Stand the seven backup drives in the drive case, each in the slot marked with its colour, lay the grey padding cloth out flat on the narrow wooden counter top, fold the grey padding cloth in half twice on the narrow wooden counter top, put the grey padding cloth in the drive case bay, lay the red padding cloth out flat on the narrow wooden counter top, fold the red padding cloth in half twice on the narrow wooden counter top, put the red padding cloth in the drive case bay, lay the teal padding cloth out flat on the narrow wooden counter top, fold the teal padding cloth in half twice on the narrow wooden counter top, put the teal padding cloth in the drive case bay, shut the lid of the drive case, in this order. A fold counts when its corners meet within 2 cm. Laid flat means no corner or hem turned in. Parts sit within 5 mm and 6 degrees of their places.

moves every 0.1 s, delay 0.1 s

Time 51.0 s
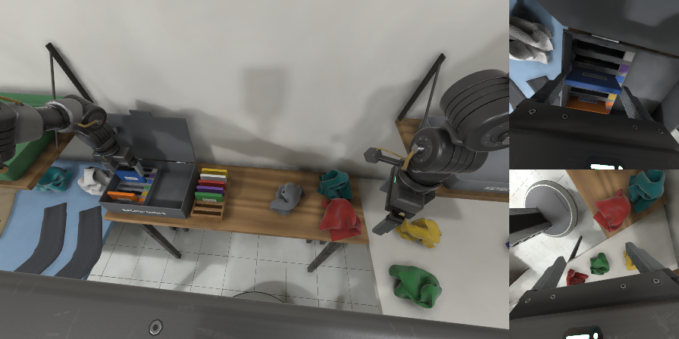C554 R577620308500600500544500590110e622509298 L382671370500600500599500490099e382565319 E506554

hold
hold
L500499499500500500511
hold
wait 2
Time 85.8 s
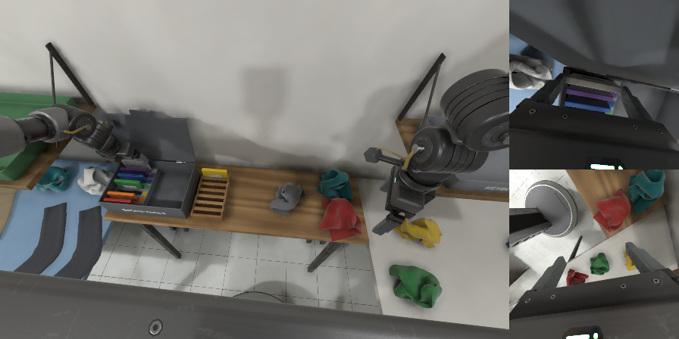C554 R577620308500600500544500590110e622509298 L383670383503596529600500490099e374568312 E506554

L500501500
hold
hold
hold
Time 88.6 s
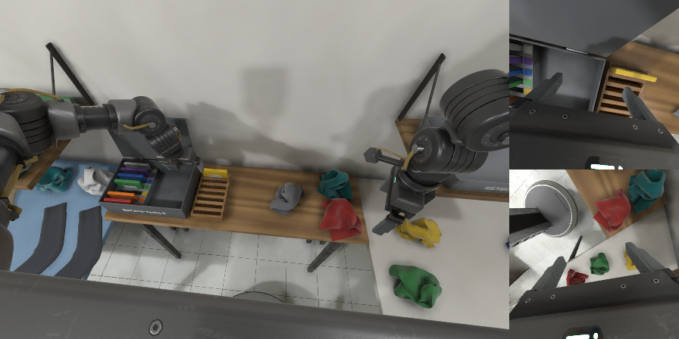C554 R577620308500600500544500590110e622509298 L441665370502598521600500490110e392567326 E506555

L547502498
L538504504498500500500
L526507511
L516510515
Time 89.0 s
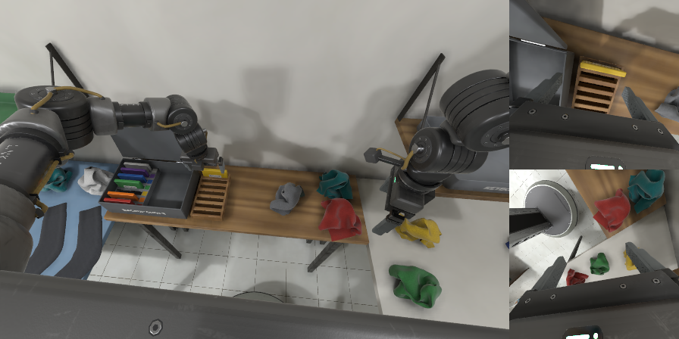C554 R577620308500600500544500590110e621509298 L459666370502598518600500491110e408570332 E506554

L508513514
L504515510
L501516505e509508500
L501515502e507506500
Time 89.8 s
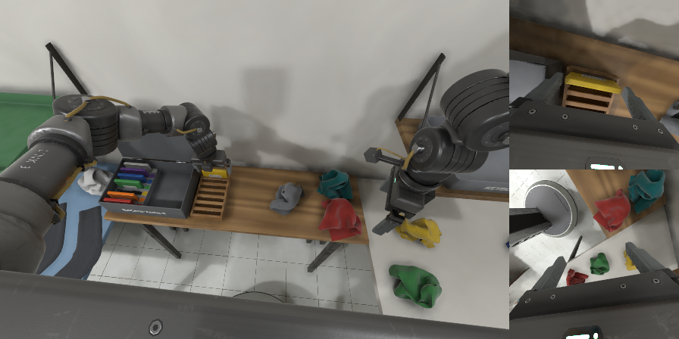C554 R577620308500600500544500590110e622509298 L462676376502598517600500490110e418576333 E506554

hold
L500500499500500500478
hold
L500500500
hold
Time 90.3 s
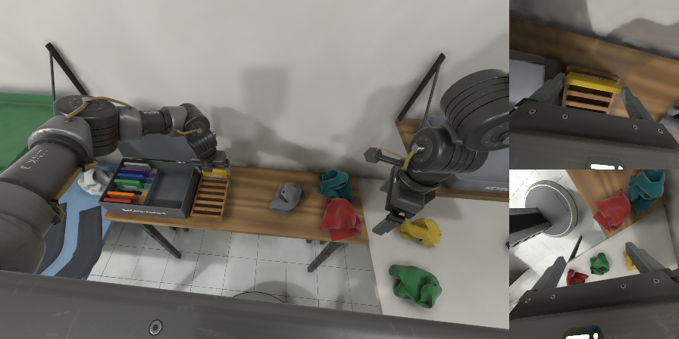C554 R577620308500600500544500590110e622509298 L462676375502598517600500490100e418576333 E506554

hold
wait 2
L500495500
L500491500
L500483500
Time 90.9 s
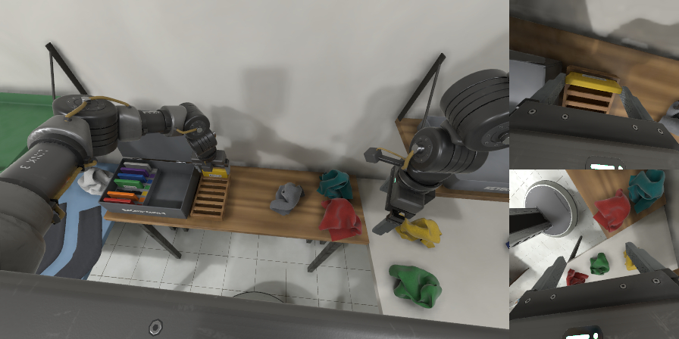C554 R577620308500600500544500590110e622509298 L462675376502598517600500490099e418576333 E506554

L500477499
L500470500
L499468499
L497466497
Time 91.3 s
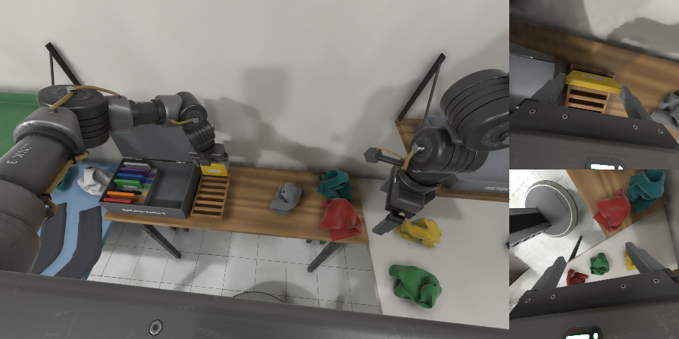C554 R577620308500600500544500590110e622509298 L462665375502598518600500490099e415571334 E506554

L494469493e488478501
L487474488
L479482482
L467489481
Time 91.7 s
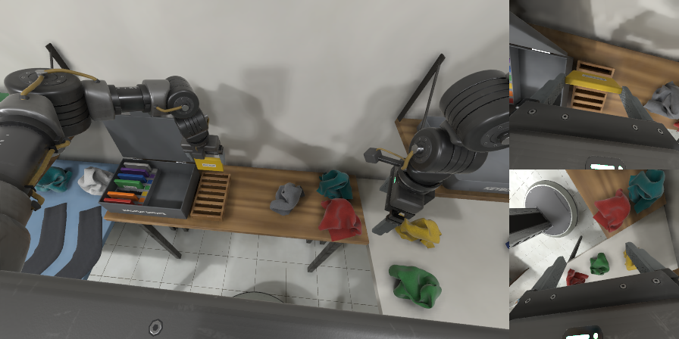C554 R577620308500600500544500590110e621510298 L458654372502598518600500490099e409563334 E506554

L459493484
L451497487
L448500489
L447500490e458495475
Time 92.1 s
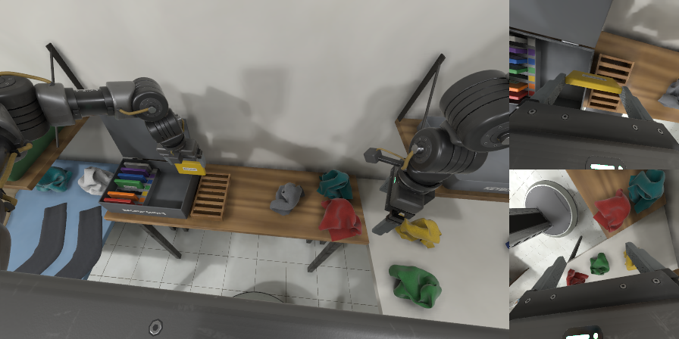C554 R577620308500600500544500590110e622510298 L441652366502598518600500490099e393560327 E506554

L447500490e461494474
L446499490e462493472
L447500490e465495471
L447499490e468496470
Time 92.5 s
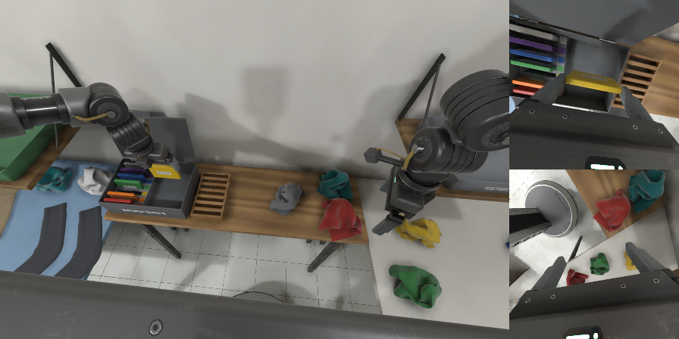C554 R577620308500600500544500590110e622509298 L419652362502598517600500490099e377558317 E506554

L446500490e470497469
L446500490e473497470
L449500491e476497471
L452501493e481498475
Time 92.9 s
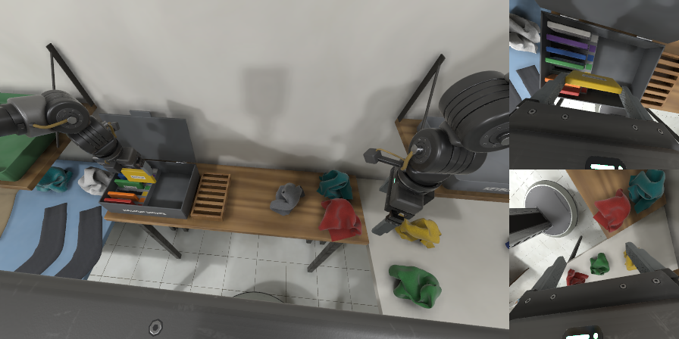C554 R577620308500600500544500590110e622510298 L398652358502598517600500490099e364557304 E506554

L459504495e487498482
L469510497
L481514499
L491518500
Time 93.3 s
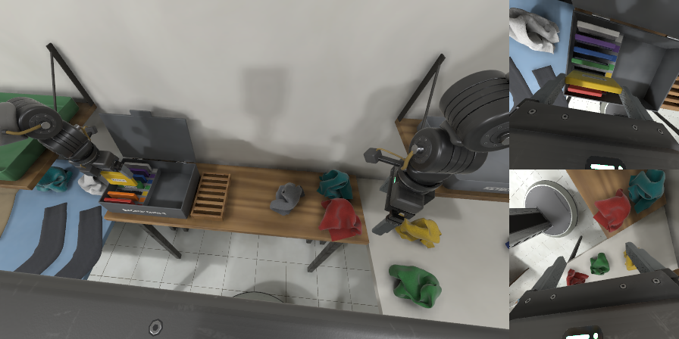C554 R577620308500600500544500590110e622510298 L382655356502598517600500490099e358556296 E506555

L497521500
L500521500
L500519499
L500515500
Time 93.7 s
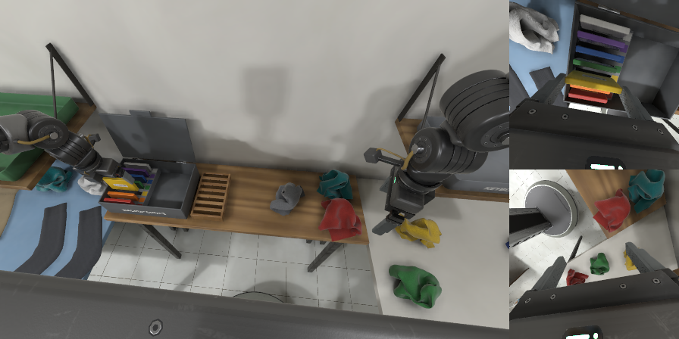C554 R577620308500600500544500590110e622510298 L381663356502598517600500490099e359560297 E506554

L500510500
L500504500
hold
hold
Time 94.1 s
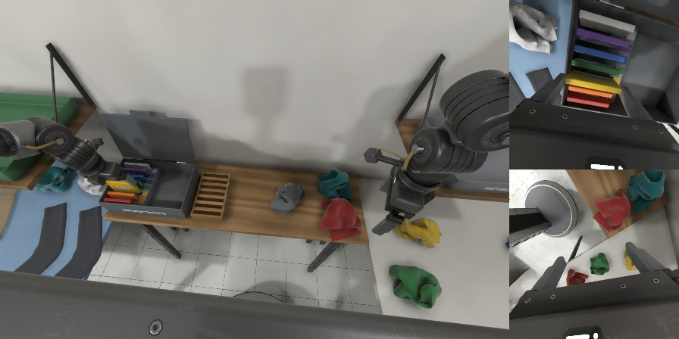C554 R577620308500600500544500590110e622510298 L381667356502598517600500490099e360563298 E506554

L500500499
hold
L500501498
L500502498
L501504498
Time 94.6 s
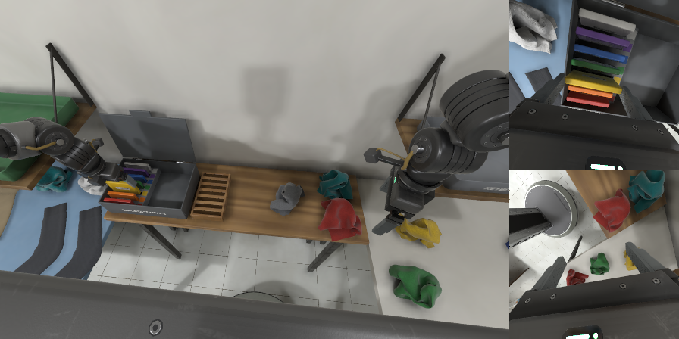C554 R577620308500600500544500590110e622510298 L381668356502598517600500490099e360563297 E506554

L500505499
L500505500
L500505500
L500505499
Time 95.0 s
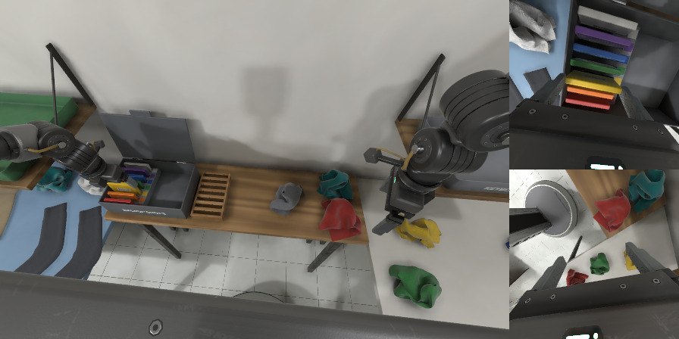C554 R577620308500600500544500590110e622510298 L381670356502598518600500490099e360564298 E506554

L500503499
L500501499
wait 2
L500500499499500500511
hold
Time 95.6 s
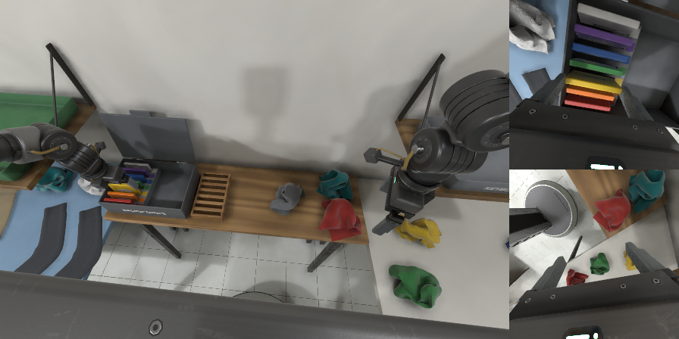C554 R577620308500600500544500590110e622510298 L381671356502598518600500490099e361565298 E506554

hold
hold
hold
hold
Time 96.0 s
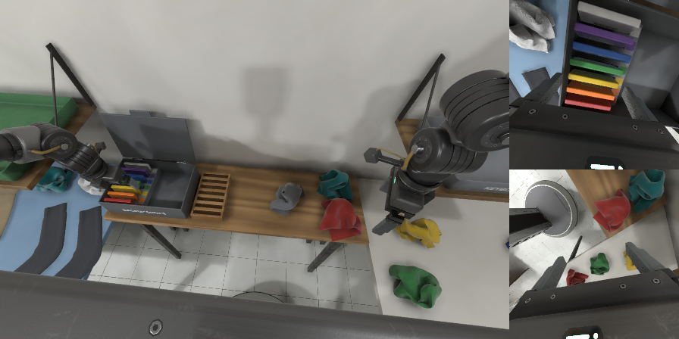C554 R577620308500600500544500590110e622510298 L380671356502599517600500490110e361565298 E506554

hold
hold
hold
L501500501
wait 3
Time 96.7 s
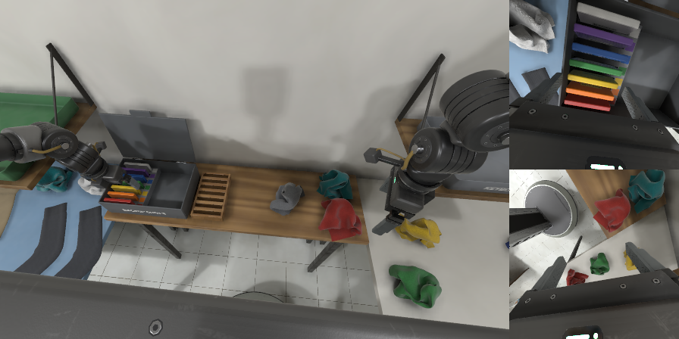C554 R577620308500600500544500590110e622510298 L381671356502599517600500490110e361565299 E506554

L501495499
L503489498
L506480497
R500500500500500500494 L509475496500501500496
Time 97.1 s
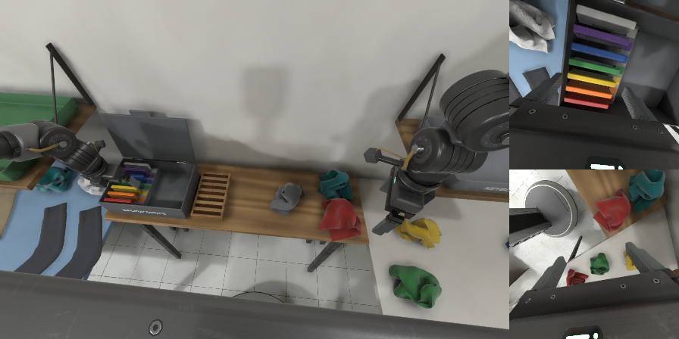C554 R577620308500600500544500590110e622510298 L382668355502599517600500490110e361564298 E506554

L515473495501503499500
R500500499500500500487 L521477495501506498494e496487497
L528484494502510497500
R501500500500500500494 L534491493502513496496
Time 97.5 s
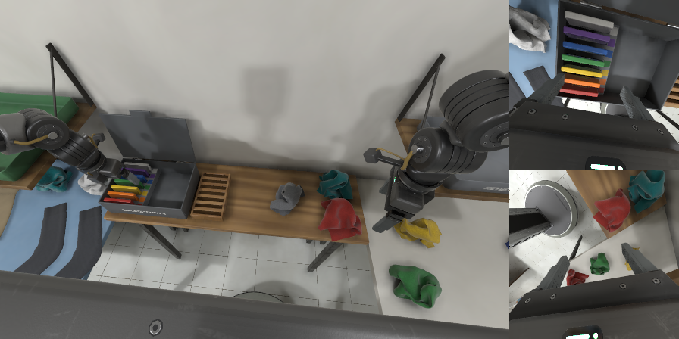C554 R577620308500600500544500590097e622510298 L388658354505598518599498484103e358559296 E506554

L538495492502516496500
R500500500500500500494 L539496493503517495497
L541496492503517494500
R500500500500500500494 L540496491503516494496
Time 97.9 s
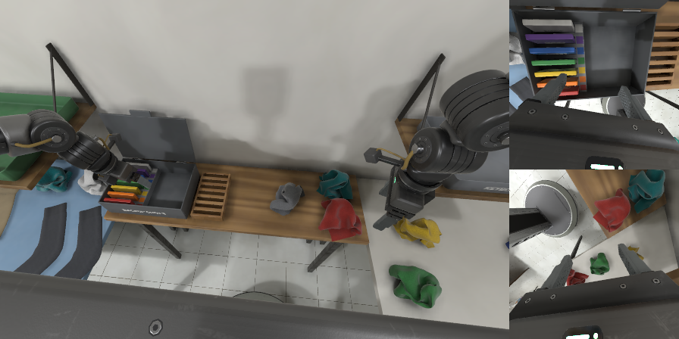C554 R577620308500600500544500590085e622510298 L404656351515597520593493463096e358559296 E506554

L540495491503517495500
R500500500500500500494 L540495492503517495497e506499509
L541495492502517495500
R500500500500500500494 L540496492502517495496
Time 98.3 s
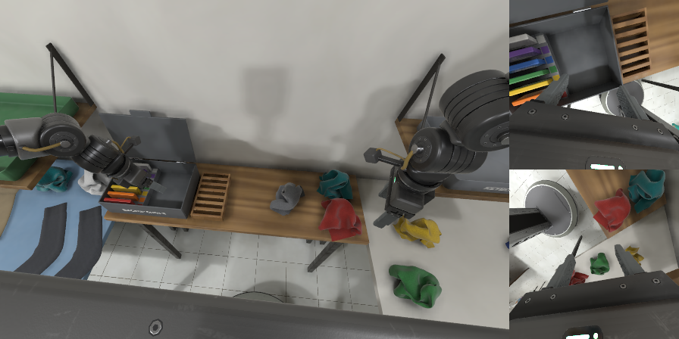C554 R577620308500600500544500590073e622510298 L420654347526595519581489442089e360560298 E506554

L539496491503517495500
R500499500500500500494 L540496491503517494497
L539495491503516494500
R500500500500500500494 L539495490503516495496
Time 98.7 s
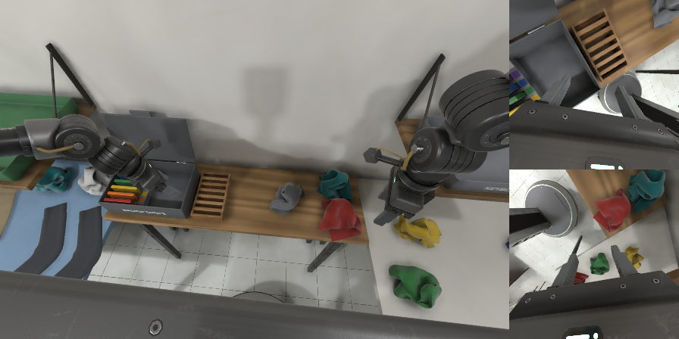C554 R577620308500600500544500590061e621510298 L436653344537592515564487424082e363561303 E506554

L539495490503517495500
R500500500500500500494 L540495491503517495497e515503516
L540496491503517495500e516502517
R500500499500500500494 L539496491503516495496e518504517
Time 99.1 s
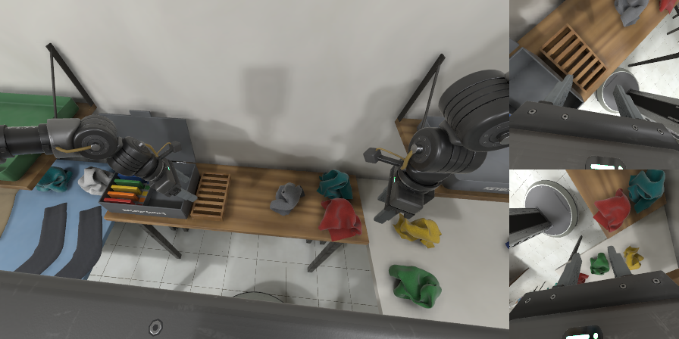C554 R577620308500600500544500590049e621510298 L453651340546588509543487411075e369563308 E506554

L538496490502516495500e518506516
R500500500500500500497 L538495490503517495500e520504517
L536495491503516495500
L535495492503515495500
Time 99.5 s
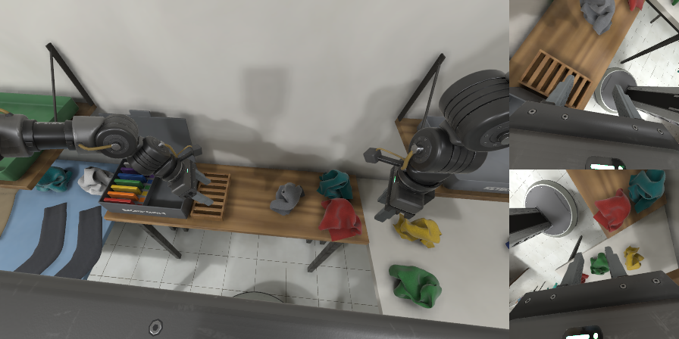C554 R577620308500600500544500590040e621509298 L468649336553585501520488403071e377565315 E506555

L527497493502511496500
L518498495501508497500
L508499498
L503499499
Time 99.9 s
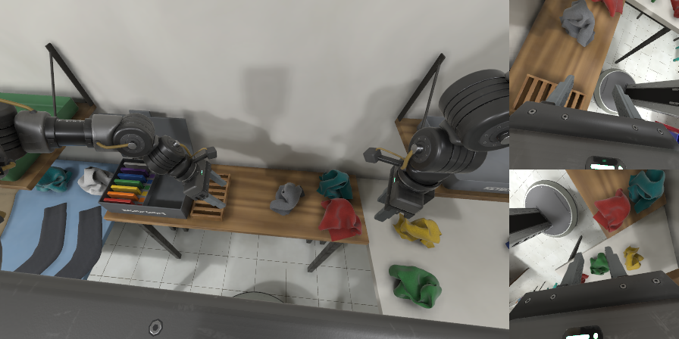C554 R577620308500600500544500590040e621509298 L478648333557582494505490401071e383567320 E506554

hold
hold
hold
R501500499
R503499499
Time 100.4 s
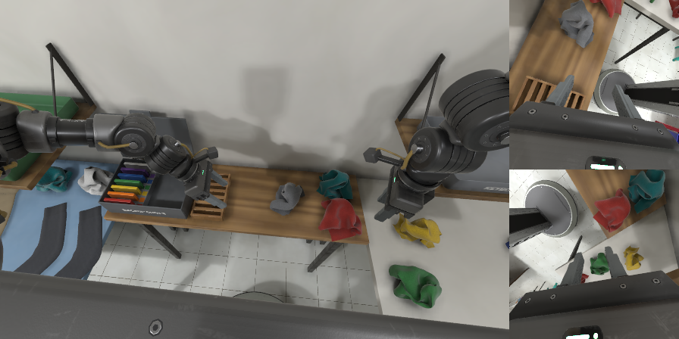C554 R577620308500600500544500590040e621509298 L479648333557582494505490401071e384567320 E506554

R508498500501502499500
R513497500501504499500
R518496499500505498500
R524494498500506498500e511491484 L500500500
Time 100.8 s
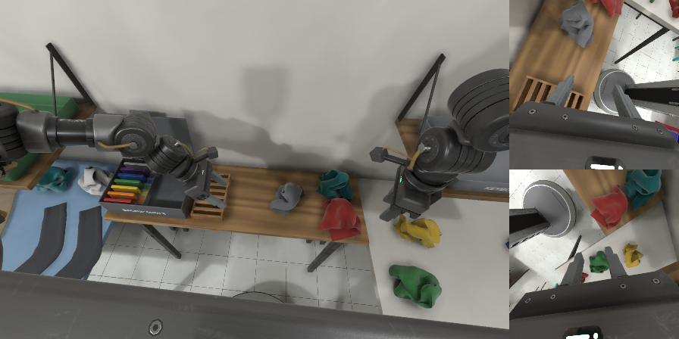C554 R581619308501600501547499588040e624509296 L479648333557582494505490401071e384567320 E506554

R528493496501507498500e514489479
R532492494501509498500e517491475
R535492491501511497500e519492472
R537493488500512498500e520493469
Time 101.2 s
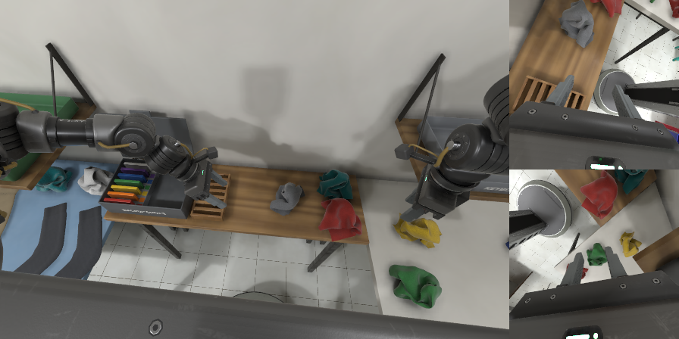C554 R592617306504600501556497583040e630506288 L478648333557582494505490401071e384567320 E506554

R537494484500513499500e522495465
R536494481500513500500e524497461
R535497477499514501500e524501458
R532500473499515502500e524505456
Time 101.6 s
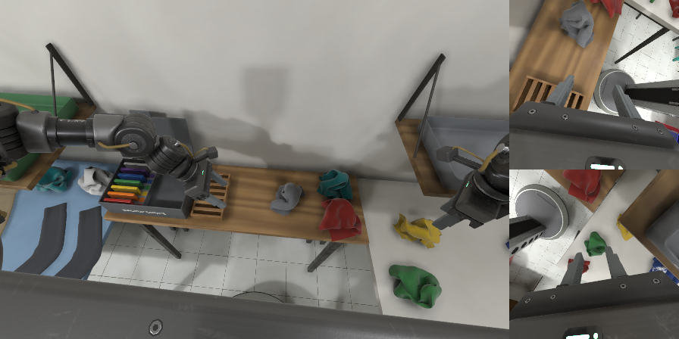C554 R607614299505600501570496571040e639504273 L478648333557582494505490401071e384567320 E506554

R527503470498515504500e524511454
R520507467498515506500e524516453
R512512466497514508500e524523453
R504516467497513510500e521529456
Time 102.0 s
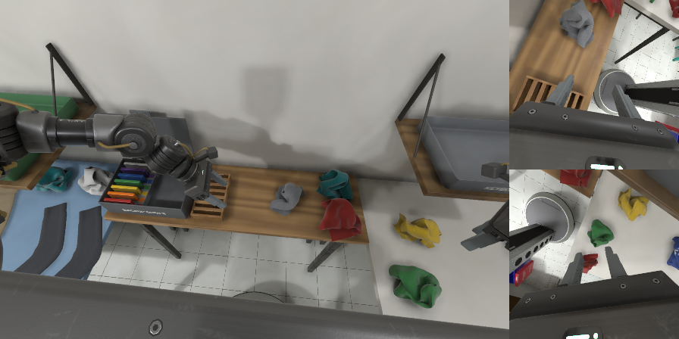C554 R617616287497600498584503554040e649508254 L478648333557582494505490401071e384567320 E506554

R496519470498512511500
R490519476499511511500
R486519483500509510500e513538469
R483519490501508510500e510540475
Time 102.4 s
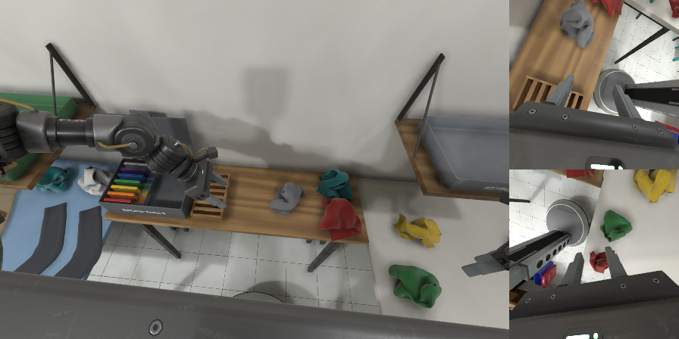C554 R615624276481598497590518540040e657521236 L478648333557582494505490401071e384567321 E506554

R480519496501507509500e508543483
R477519500502505509500e506543487
R472519503502503509500e504543495
R467518506502501510500e503544502
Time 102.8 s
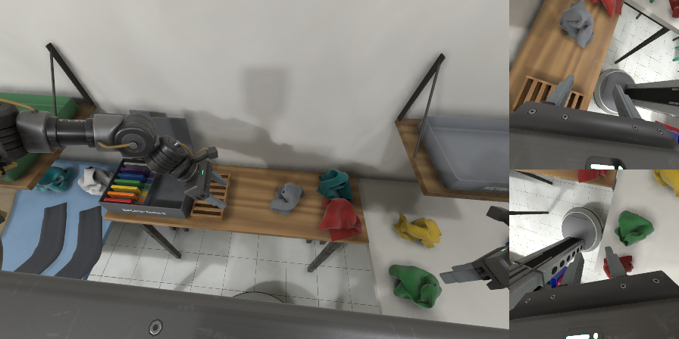C554 R607632274468595502590530532040e661538228 L478648333557582494505490401071e384567320 E506554

R463516508501499510500e501545508
R460514511502497509500e499542515
R460512512502495508500e496538523
R460509512502493507500e494534529
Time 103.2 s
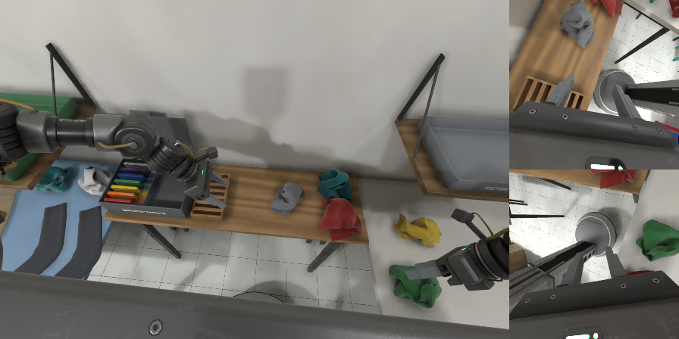C554 R591638278456590503585540535040e661556231 L478648333557582494505490401071e384567321 E506554

R460507512502491505500e493530534
R462505512502490504500e491524539
R464503511502489503500e489518542
R468502510502488501500e488512544
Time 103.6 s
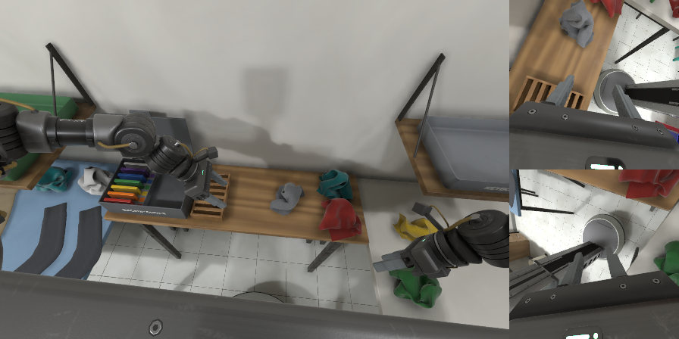C554 R576641283449586499576545547040e658568244 L478648333557582494505490401071e384567321 E506554

R472501510503487499500e486505546
R477500509503487497500e485500546
R482499508503487496500e484494545
R486499508503487494500e483488546
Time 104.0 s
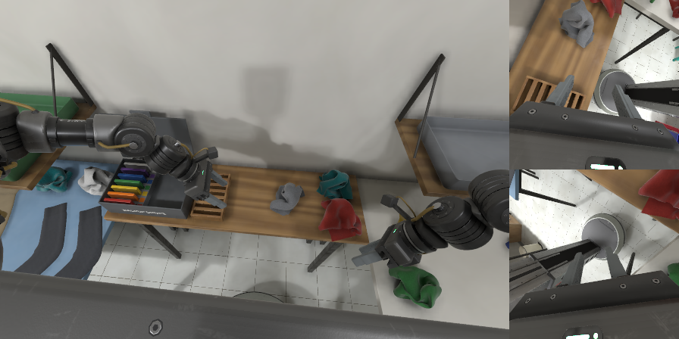C554 R565642287452587493567542561040e653572263 L478648333557582494505490401071e384567320 E506554

R491499509504487493500e483483543
R496498509504488492500e482480539
R501498509504489491500e482476536
R505497510504489490500e483474533
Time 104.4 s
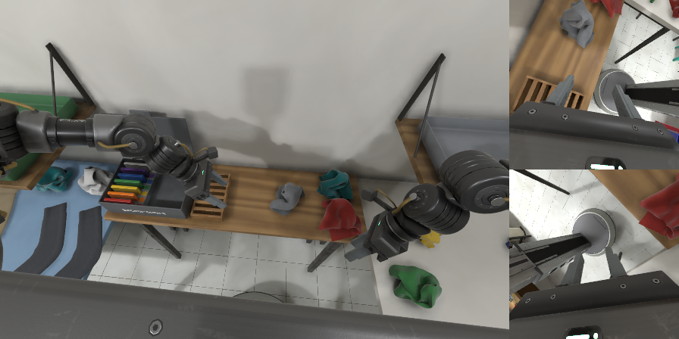C554 R562641290462592490559532574040e646566280 L478648333557582494505490401071e384567320 E506555

R508497511504490490500e483474529
R510497511504491490500e484473525
R513496511504493489500e483473523
R514495511505494489500e484474521
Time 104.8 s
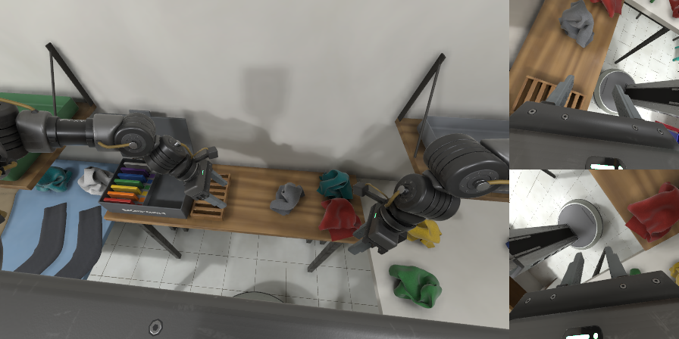C554 R565640295477597492552519583040e639555292 L478648333557582494505490401071e384567320 E506554

R514495510504494490500e486475516
R514494510504495491500e487476513
R514494509503496492500e489477510
R512494508503496493500e489480509
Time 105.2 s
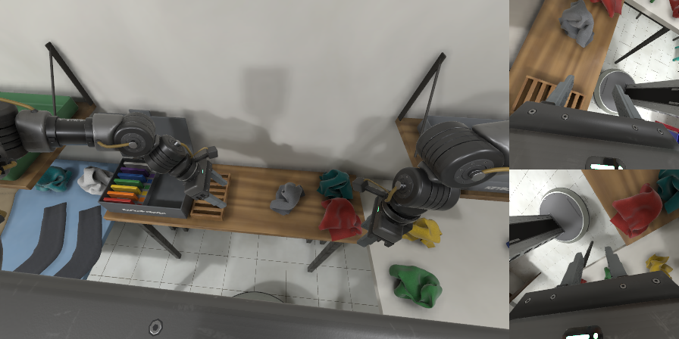C554 R572637299492600497546507588040e632542299 L478647333557582494505490401071e384566320 E506554

R510495507502497494500e489483508
R508496506502498495500e492486506
R507497505502499496500
R504498503
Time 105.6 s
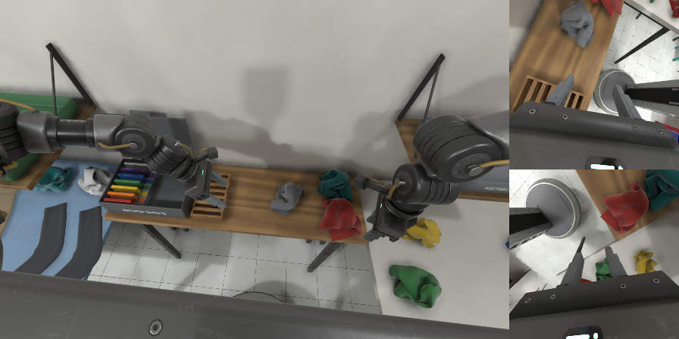C554 R575636302499600500544501590040e629537302 L478648333557582494505490401071e384567320 E506554

R502499501
hold
hold
hold
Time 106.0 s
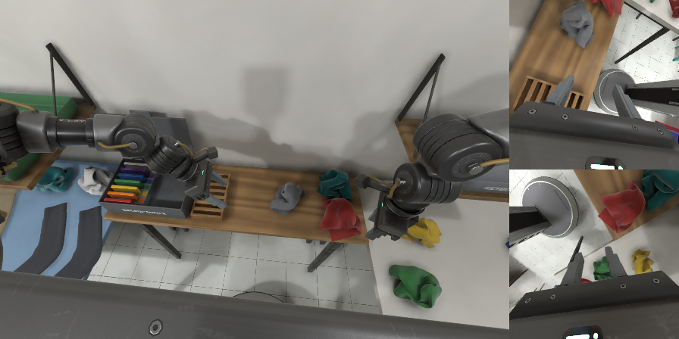C554 R576635302500600500544500590040e629536302 L478648333557582494505490401071e384567320 E506554

R497503505500501500505
R493508512500502500509
R487514521500504500500
R483520528500505500505
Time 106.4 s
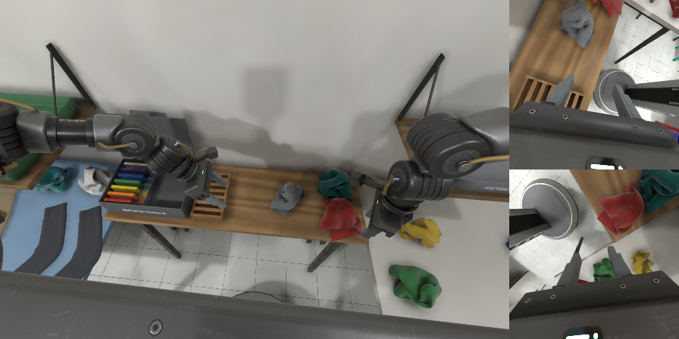C554 R574638306500600500545500589049e627538303 L478648333557582494505490401071e384567321 E506554

R480523534500506500500
R478525536500507500500e473516520
R479524536500507500500e471516519
R480523536501507500500e473517517
